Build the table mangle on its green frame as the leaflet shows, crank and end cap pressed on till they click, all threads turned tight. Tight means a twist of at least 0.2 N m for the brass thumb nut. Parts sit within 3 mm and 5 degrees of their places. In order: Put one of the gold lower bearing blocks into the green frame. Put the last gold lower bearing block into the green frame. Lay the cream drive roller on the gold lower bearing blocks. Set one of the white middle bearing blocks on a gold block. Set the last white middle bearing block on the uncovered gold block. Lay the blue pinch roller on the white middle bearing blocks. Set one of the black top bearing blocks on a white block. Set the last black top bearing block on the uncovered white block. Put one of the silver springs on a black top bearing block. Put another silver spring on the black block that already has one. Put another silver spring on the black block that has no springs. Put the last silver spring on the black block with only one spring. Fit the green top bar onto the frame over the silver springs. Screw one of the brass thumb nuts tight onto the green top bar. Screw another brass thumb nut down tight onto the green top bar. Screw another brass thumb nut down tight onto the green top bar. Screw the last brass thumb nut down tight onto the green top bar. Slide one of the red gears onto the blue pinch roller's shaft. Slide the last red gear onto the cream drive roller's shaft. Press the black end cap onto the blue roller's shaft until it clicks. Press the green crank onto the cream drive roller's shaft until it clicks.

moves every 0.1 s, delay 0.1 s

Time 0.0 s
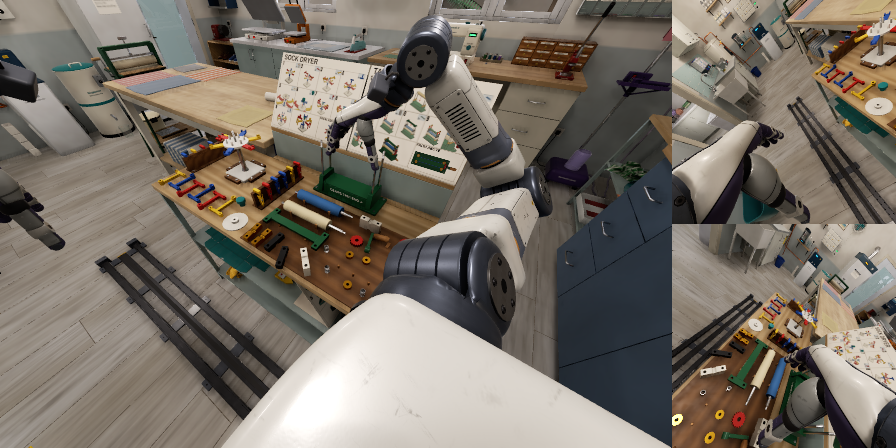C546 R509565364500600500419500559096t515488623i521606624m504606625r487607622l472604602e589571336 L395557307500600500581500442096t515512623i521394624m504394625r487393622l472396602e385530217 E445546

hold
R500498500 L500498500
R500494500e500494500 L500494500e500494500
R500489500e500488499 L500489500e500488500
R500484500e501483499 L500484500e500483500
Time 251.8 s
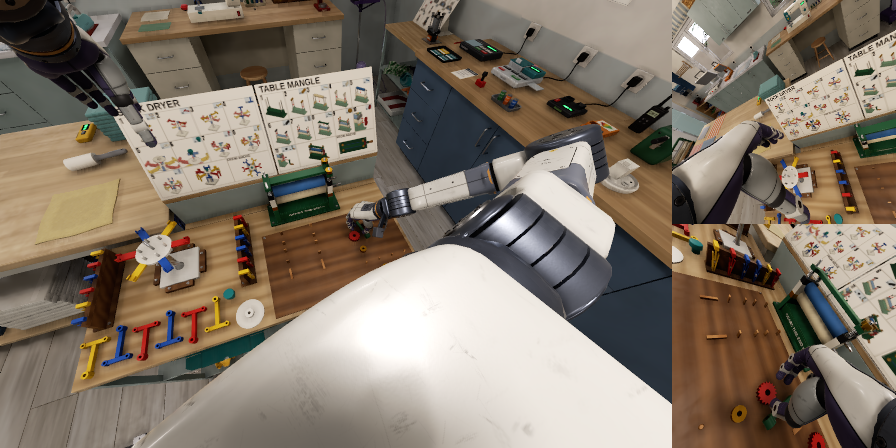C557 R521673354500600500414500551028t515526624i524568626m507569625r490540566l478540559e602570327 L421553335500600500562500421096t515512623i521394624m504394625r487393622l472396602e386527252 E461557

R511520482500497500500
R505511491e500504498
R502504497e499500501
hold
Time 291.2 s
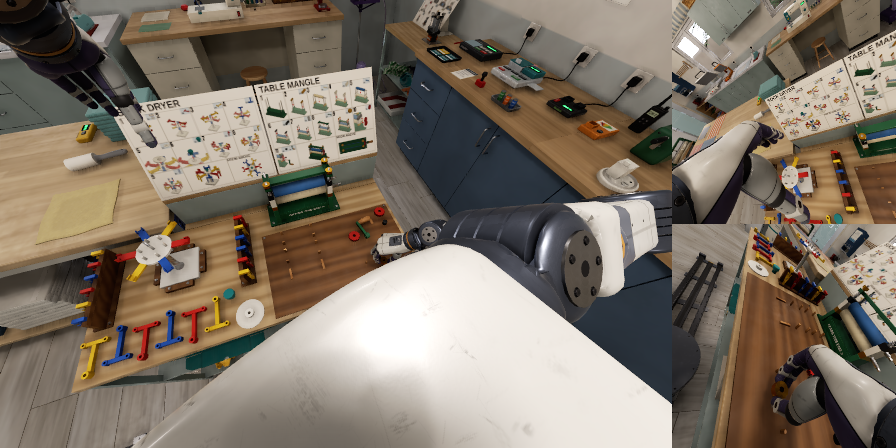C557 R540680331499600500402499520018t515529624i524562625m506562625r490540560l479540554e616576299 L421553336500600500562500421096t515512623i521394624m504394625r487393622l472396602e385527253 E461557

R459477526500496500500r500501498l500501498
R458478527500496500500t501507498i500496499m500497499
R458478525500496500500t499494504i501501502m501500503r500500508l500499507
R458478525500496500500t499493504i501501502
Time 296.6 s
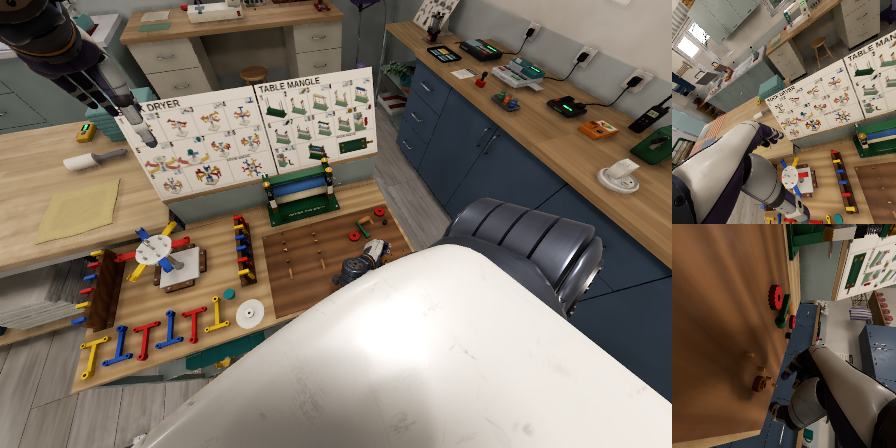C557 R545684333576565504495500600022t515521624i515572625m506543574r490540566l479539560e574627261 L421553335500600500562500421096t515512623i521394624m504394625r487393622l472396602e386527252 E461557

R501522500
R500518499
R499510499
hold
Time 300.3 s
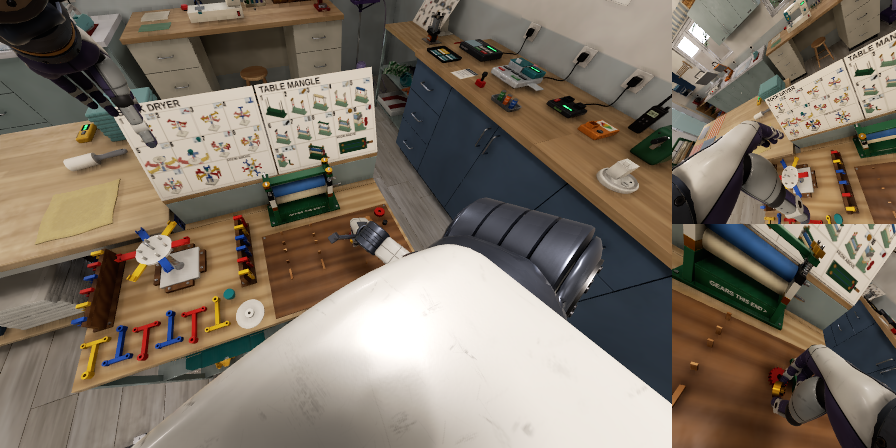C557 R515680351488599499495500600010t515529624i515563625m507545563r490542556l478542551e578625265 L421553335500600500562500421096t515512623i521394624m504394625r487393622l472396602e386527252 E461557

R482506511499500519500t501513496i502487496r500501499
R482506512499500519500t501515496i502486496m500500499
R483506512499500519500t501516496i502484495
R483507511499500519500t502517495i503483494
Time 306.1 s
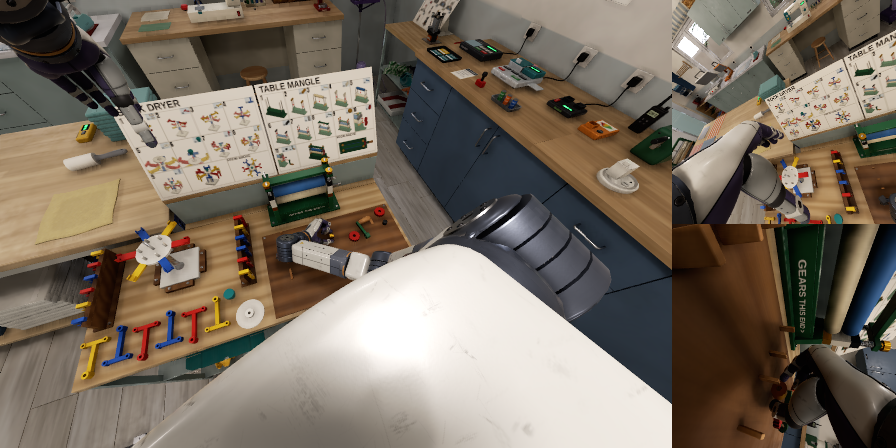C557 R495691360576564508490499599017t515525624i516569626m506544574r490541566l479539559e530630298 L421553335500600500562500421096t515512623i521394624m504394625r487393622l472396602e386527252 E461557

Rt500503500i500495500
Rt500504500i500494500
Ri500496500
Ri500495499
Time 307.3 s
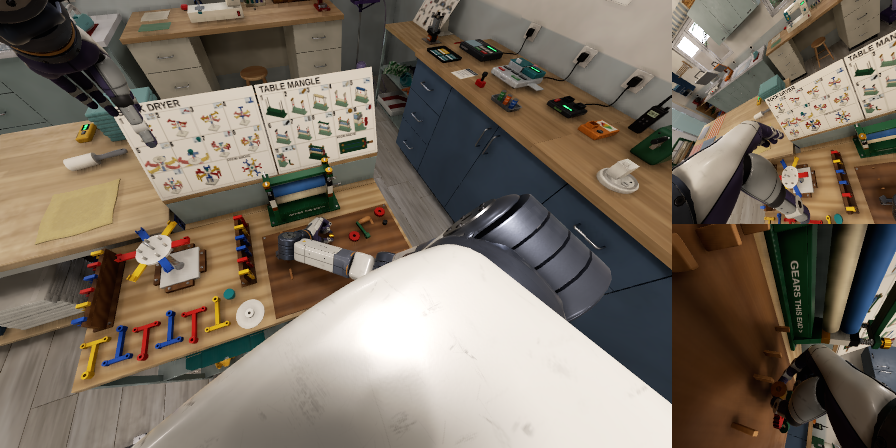C557 R495689360570571507490500599009t515529624i516562625m506544569r490541560l479540555e536631297 L421553335500600500562500421096t515512623i521394624m504394625r487393622l472396602e386527252 E461557

R503495500499500515500m500500497r500501497l500500498
R503496500499500518500
R504496500498500519500t502517495m500500497l500501498
R503497500498500519500
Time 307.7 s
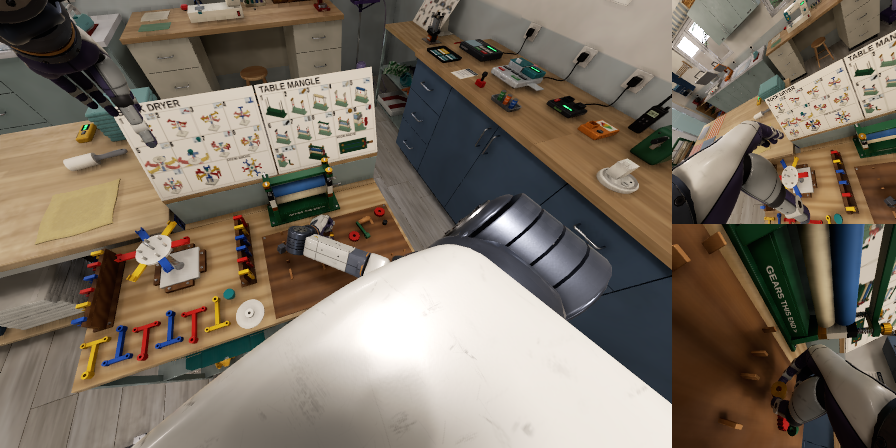C557 R495688360552585506490499599009t515529624i516562625m506544566r490541557l479540553e546632293 L421553335500600500562500421096t515512623i521394624m504394625r487393622l472396602e386527252 E461557

R503498501498500519500m500501497r500501499
R503498500498500520500e529497494
R504497500498500520500
R504498500499500519500
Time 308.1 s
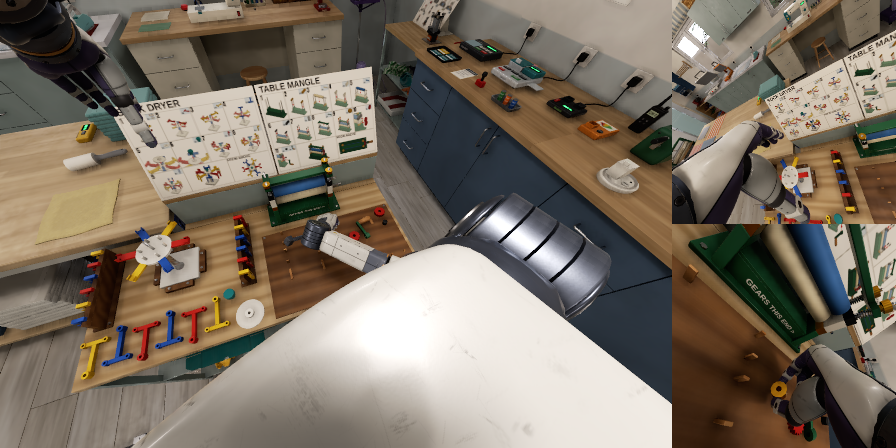C557 R495687360526596504490498600010t515529624i516562625m506545563r490542557l478541551e558631290 L421553335500600500562500421096t515512623i521394624m504394625r487393622l472396602e386527252 E461557

R504500501499500519500
R504501500498500519500
R504501500498500520500
R504502500498500520500
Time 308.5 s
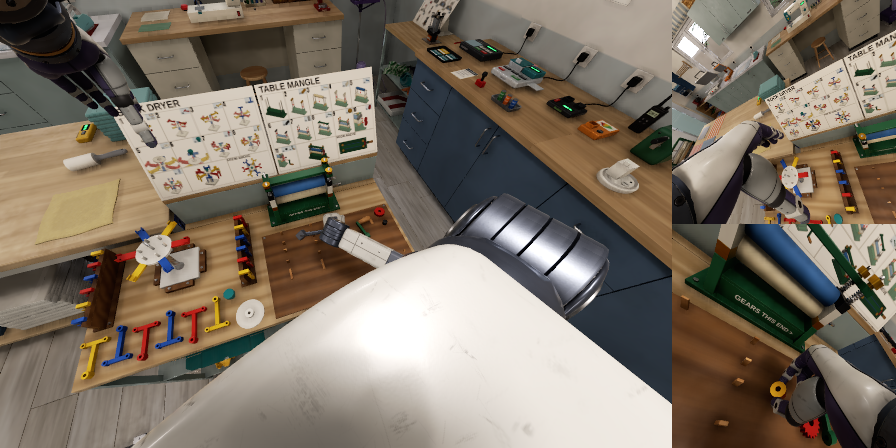C557 R496687360499600502491498600010t515529624i516562625m506545562r490542557l478541551e568629286 L421553335500600500562500421096t515512623i521394624m504394625r487393622l472396602e386527252 E461557

R504503500498500520500
R504503501498500519500
R504503500498500519500
R504503500499500519500
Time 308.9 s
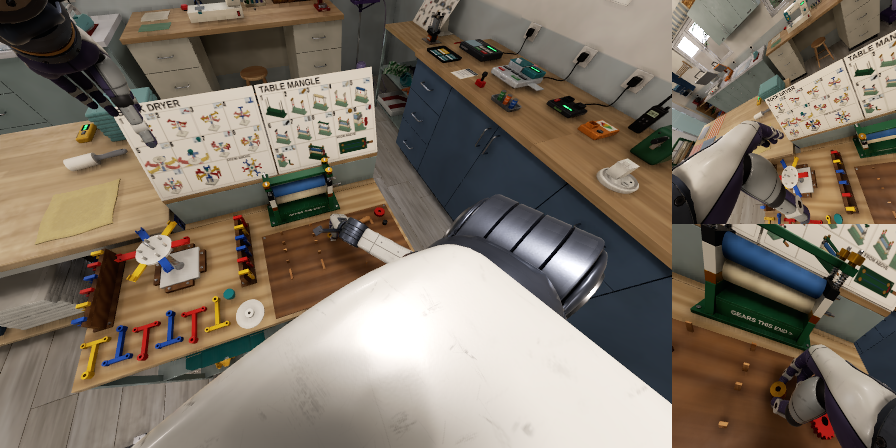C557 R496688360474596500492498600010t515529624i516562625m506545562r490542557l478541551e574626284 L421553335500600500562500421096t515512623i521394624m504394625r487393622l472396602e386527252 E461557

R503504500498500519500
R503505500498500519500
R503505500499500517500
R503507500499500513500t503517495r499501499l500501500
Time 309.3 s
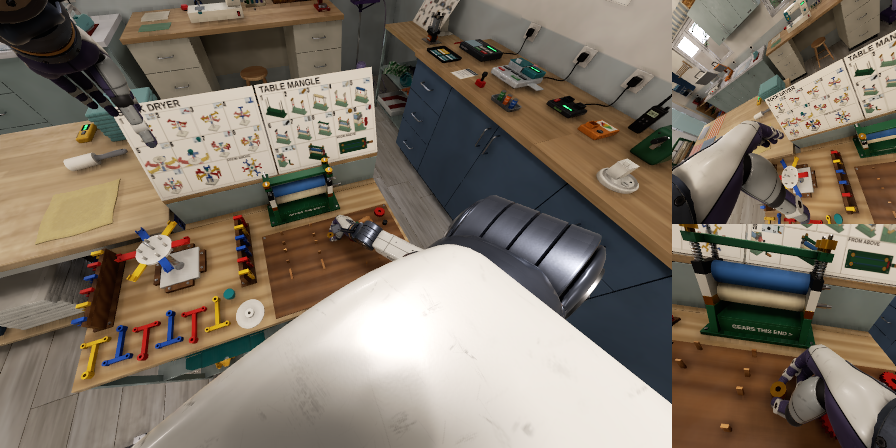C557 R496689360446584498492498600010t515529624i516562625m506545562r490542557l478541551e582622283 L421553335500600500562500421096t515512623i521394624m504394625r487393622l472396602e386527252 E461557

R502508501499500509500
R501507500499500505500
R500504500500500502500
hold
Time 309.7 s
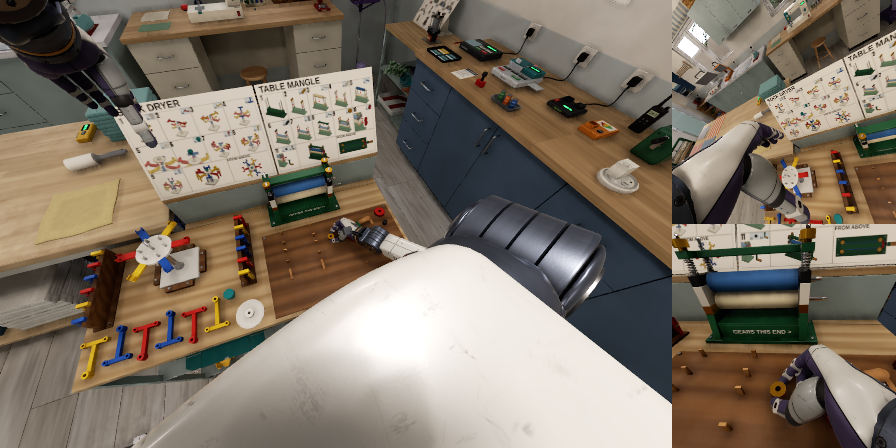C557 R497692360436577497493498600010t516529624i516562625m506545562r489543556l478542551e583621285 L421553335500600500562500421096t515512623i521394624m504394625r487393622l472396602e386527252 E461557

R500500500500500500500
hold
hold
Rt501509498i501492498
Rt500501500i500500501
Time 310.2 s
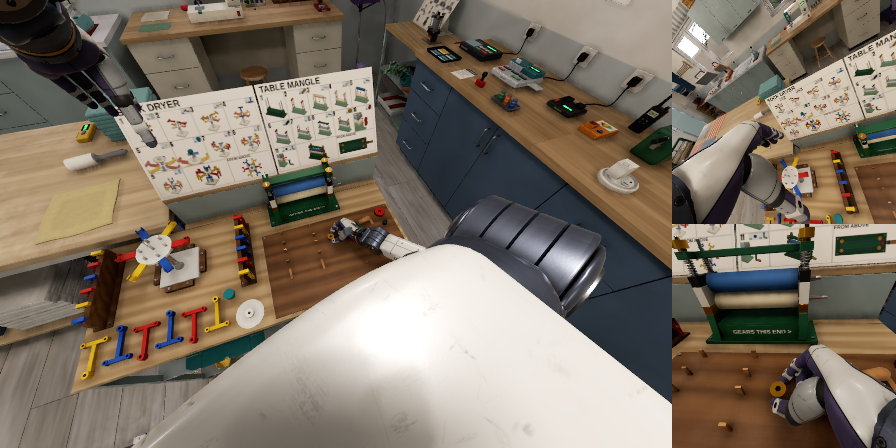C557 R497692360436577497493498600010t516528624i516562625m506545562r489543556l478542551e583621286 L421553335500600500562500421096t515512623i521394624m504394625r487393622l472396602e386527252 E461557

Rt500498500i500502500
Rt500496500i500504500
Rt500492500i500509499m500500502r500499502l500499501
Rt499492500i499510499m500497504r500500504l500500503
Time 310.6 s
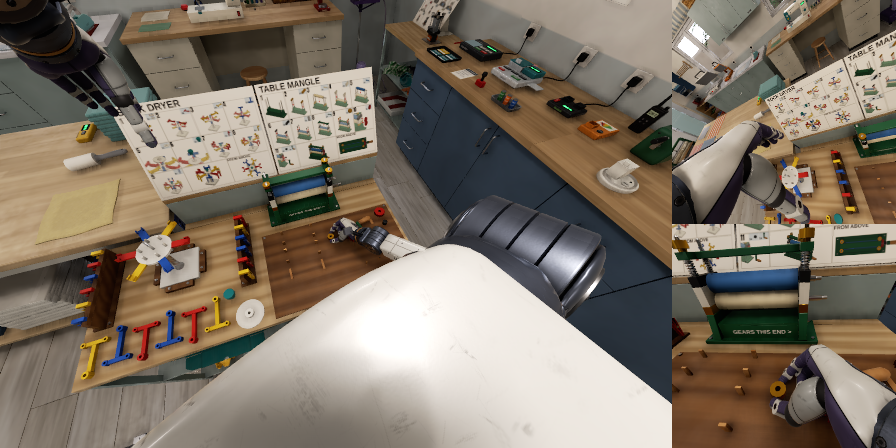C557 R497692360436577497493498600014t516526624i516564626m506545562r489543556l478542551e583621286 L421553336500600500562500421096t515512623i521394624m504394625r487393622l472396602e386527253 E461557

Rt499495500i499506500m500498508r500499503l500499504
Rt499497500m500498508r500498506
R500495499500499499500t499498500m500500506l501498505
R499485499501498498500m500501504r500500504l501498503
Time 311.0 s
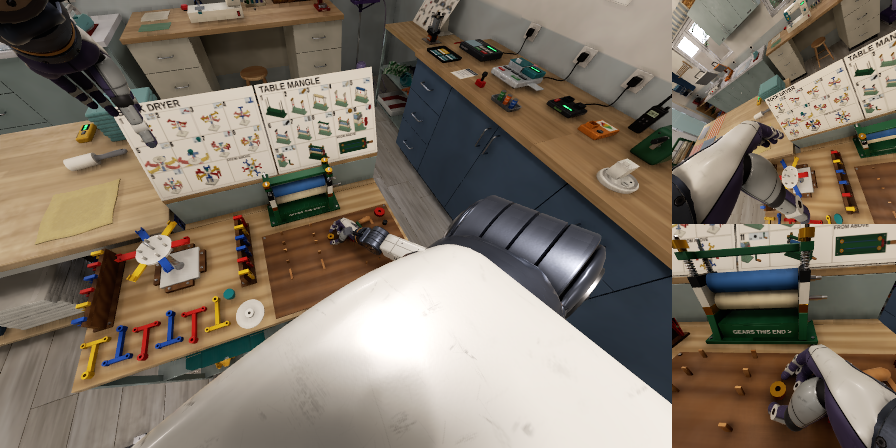C557 R497692360436577497493498600023t516520624i515573626m506543571r490541561l478541555e584621286 L421553335500600500562500421096t515512623i521394624m504394625r487393622l472396602e386527252 E461557

R499482500503495496500t499501500m500501502r500500502l501499503
R499487501504491492500t500502500m500501502r500500502
R498494501504488489500l501500502
R497496501505487489500
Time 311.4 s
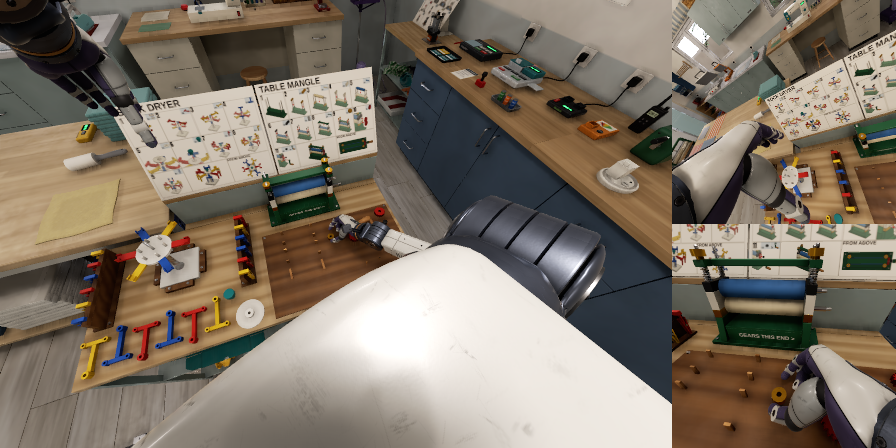C557 R497686360442581495485495599024t515520624i515573626m506543573r490541565l478539558e587619289 L421553336500600500562500421096t515512623i521394624m504394625r487393622l472396602e386527253 E461557

R497496500505487489500r500500501
R498496499505487489500
R498495499505487488500e504486526
R498495500506487488500e502486525
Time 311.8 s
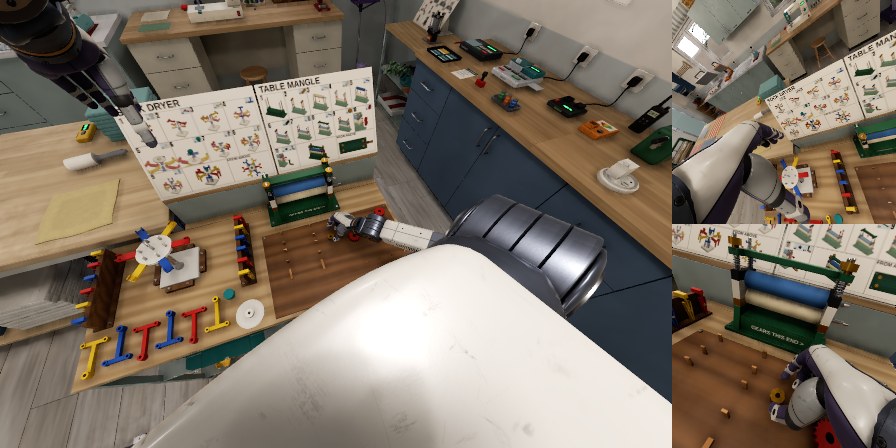C557 R496685360457590492466492594023t515521624i515573626m506544574r490540566l479539560e589613298 L421553335500600500562500421096t515512623i521394624m504394625r487393622l472396602e386527252 E461557

R498496500506488489500e500487524
R498496499505488489500e499488522
R497496499504487489500e497489521
R497496500505487488500e496490520
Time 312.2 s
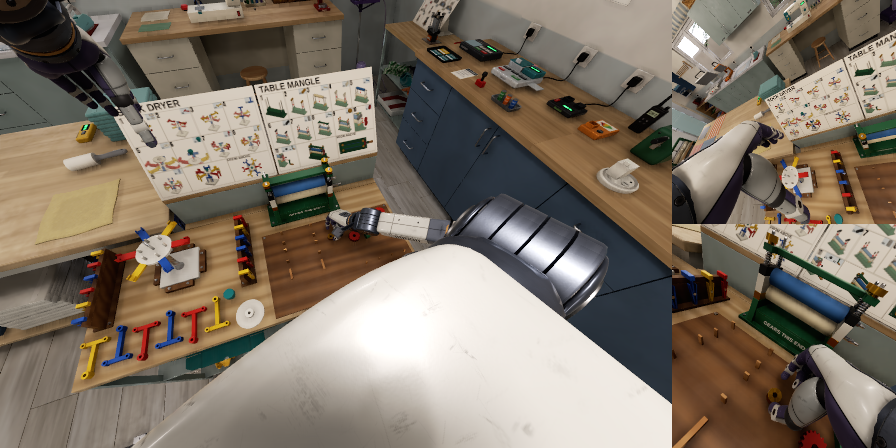C557 R496683360477597493446493584023t515521624i515573626m506544574r490540566l479539560e590607310 L421553335500600500562500421096t515512623i521394624m504394625r487393622l472396602e386527252 E461557

R498496499505488489500
R498496499505488489500
R499497499504489490500
R499498500503492492500
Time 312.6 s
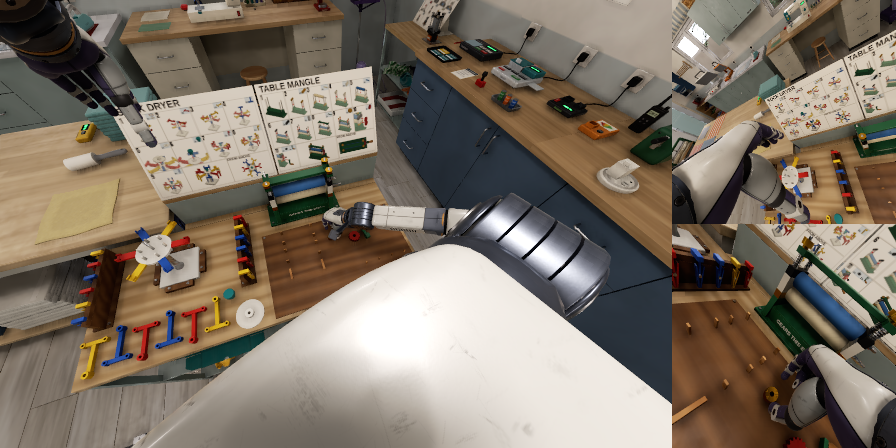C557 R496682360492600497432497574023t515521624i515573626m506544574r490540566l479539560e588604316 L421553335500600500562500421096t515512623i521394624m504394625r487393622l472396602e386527252 E461557

R499499500502495495500
hold
R500500499500499500500
hold
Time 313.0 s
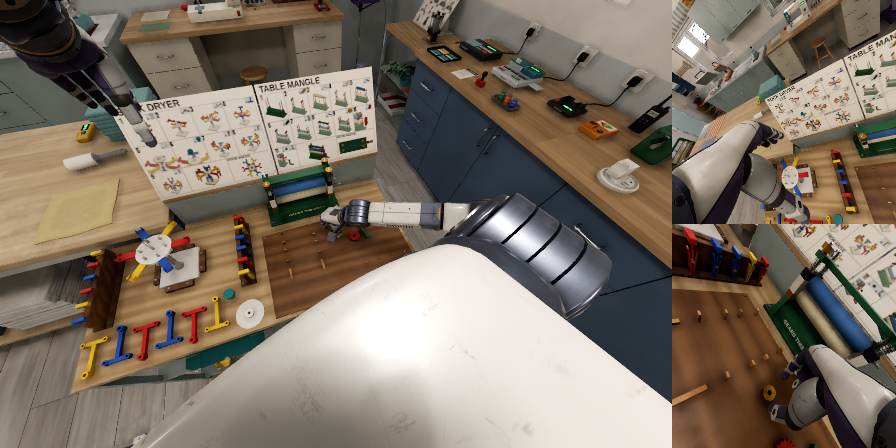C557 R495681360500600500426500568023t515521624i515573626m506544574r490540566l479539560e587603319 L421553335500600500562500421096t515512623i521394624m504394625r487393622l472396602e386527252 E461557

hold
Ri500501500m500500501
Rt500493501i501509501m499501510
Rt500481502i502520501m499513534
Rt500472499i505527499m498541547
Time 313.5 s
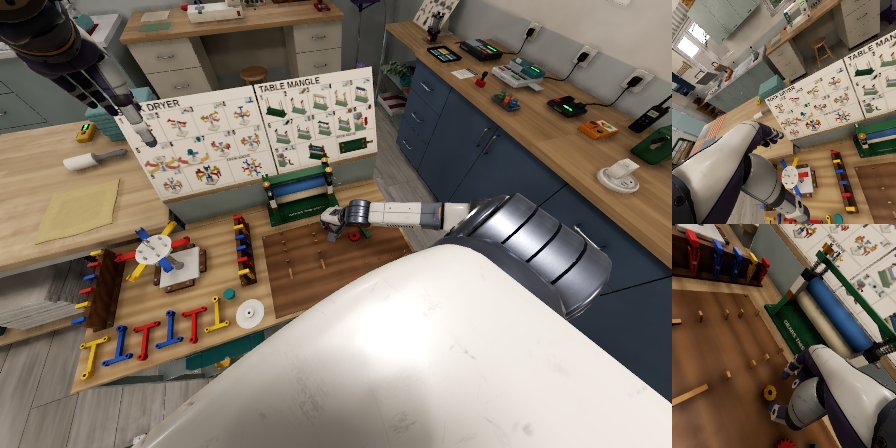C557 R495681360500600500426500567025t515520624i515575626m506543576r490540566l479539560e587603319 L421553335500600500562500421096t515512623i521394624m504394625r487393622l472396602e386527252 E461557

Rt500474498i507523498m500555540
Rm501546518
Ri504506499m502528503
Rm501513499
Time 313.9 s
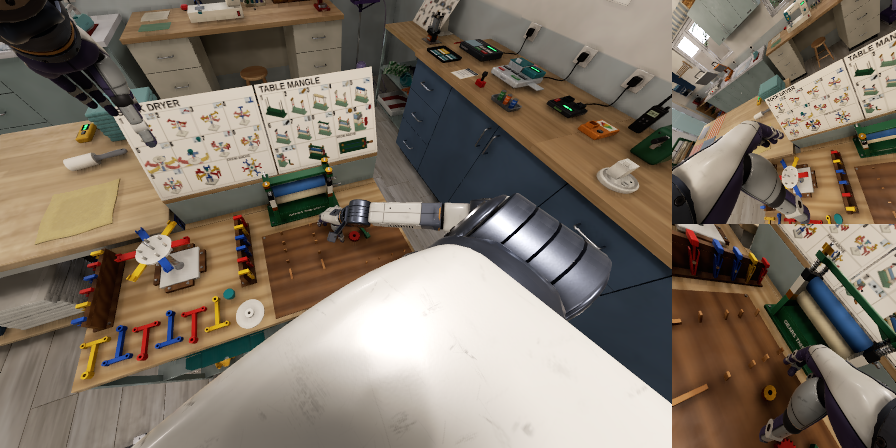C557 R495681360500600500426500567094t515490624i522604625m505594626r490540566l479539560e587603319 L421553335500600500562500421096t515512623i521394624m504394625r487393622l472396602e386527252 E461557

hold
hold
hold
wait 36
R500503500t500515501i500489500m500489500
